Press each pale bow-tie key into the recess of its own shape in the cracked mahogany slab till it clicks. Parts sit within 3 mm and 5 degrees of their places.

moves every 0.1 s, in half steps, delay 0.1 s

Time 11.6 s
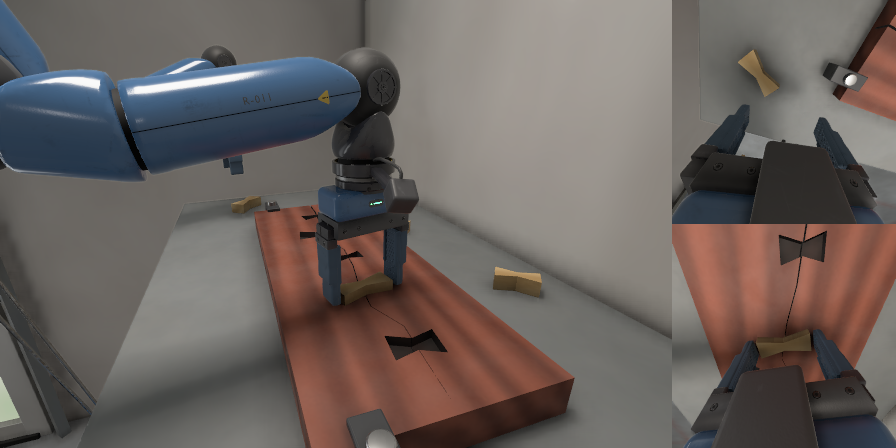C521 R506555342500600500588500547080e434499309 L436539455500600500541500409094e375503409

R501452489 L501516523500526500500
R503456479 L500522528500534500500
R505472472 L502524527500536500500
R505488472 L501524526500536500500
R503498482 L501526526502536499500
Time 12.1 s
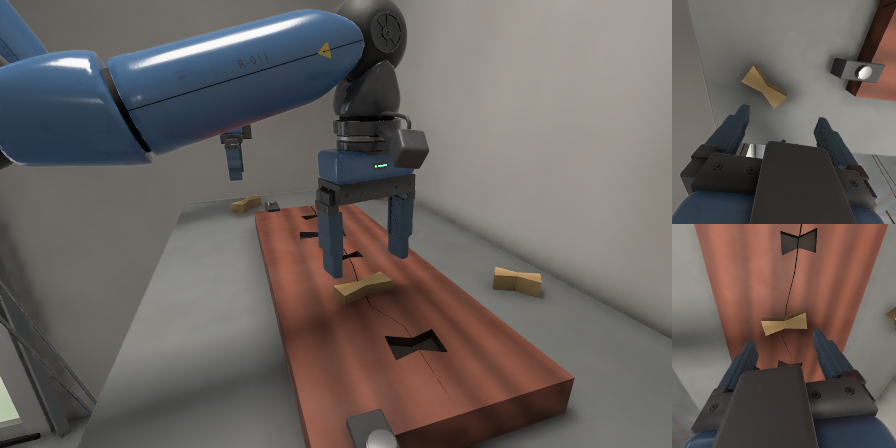C521 R507546337500600500588500547080e434500307 L437545461500600500514500401094e377502412

L502526524502536499500
L502528524500536500500
L501528523500534500500
L500528518500532500500
R500498500 L502526514502530499500
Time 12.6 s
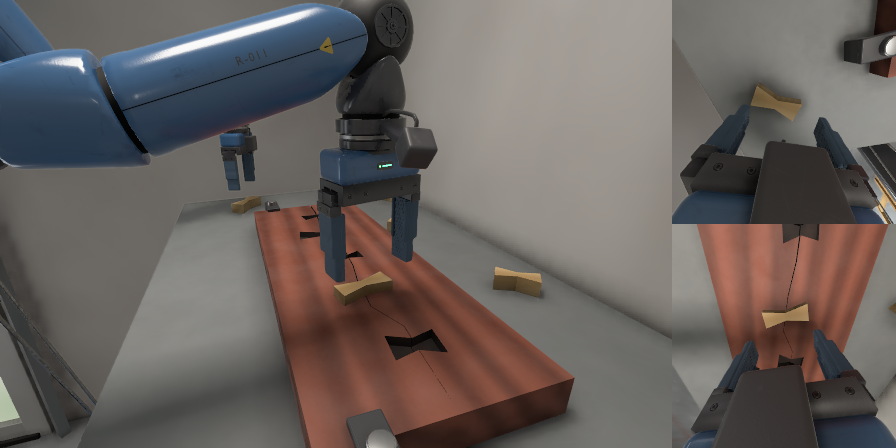C521 R508546336500600500588500547080e434500307 L437553468500600500477499403094e378501415

L501520510502524499500
L500514506500516500500
L500508503500508500500
hold
hold
